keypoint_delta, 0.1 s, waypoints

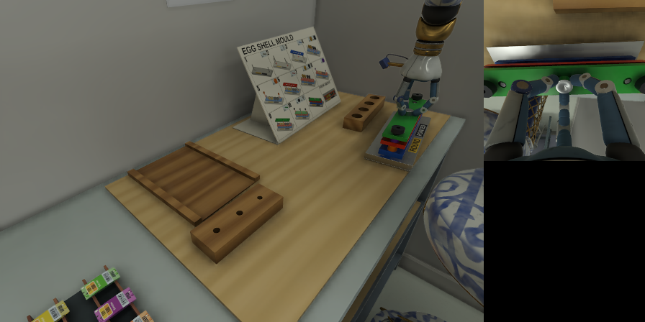R 450 320 711, -1 100 0, 93 1 36, 22, tips 0 -19 146, 16 9 146, -17 10 146. Base. Camera 425, -3 55 83, 100 5 0

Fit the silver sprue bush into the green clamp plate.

R499500501516500505489499494t500503499i497498499m504498499 B500500500
